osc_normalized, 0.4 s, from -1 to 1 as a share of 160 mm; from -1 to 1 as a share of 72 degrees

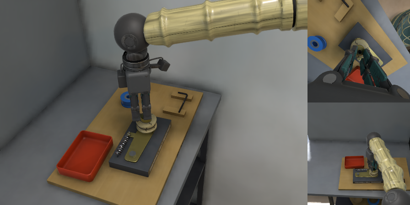R 766 228 112, 0 0 -100, -99 12 0, 19. Camera 142 322 660, 75 -16 -64, -24 -97 -5

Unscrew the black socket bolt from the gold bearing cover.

[0.056, -0.034, -0.004, 0.000, 0.002, -0.654, 0.65]
